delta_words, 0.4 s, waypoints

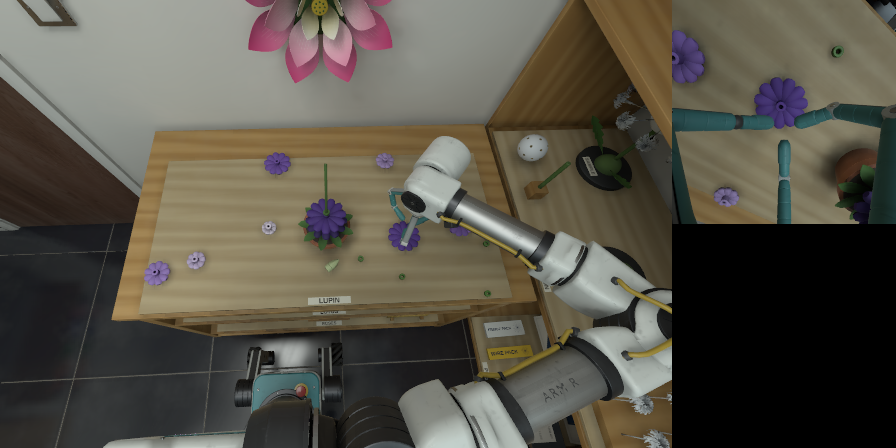R 200 758 326, 0 100 0, -99 0 -15, 27, tips 0 -20 167, 17 10 168, -17 10 167. Base. Camera 1587, 2 91 40, 100 -2 0

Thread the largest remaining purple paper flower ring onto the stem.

R right 6 down 70 tipaway 0t500500500i500500500m500500500 B500500500
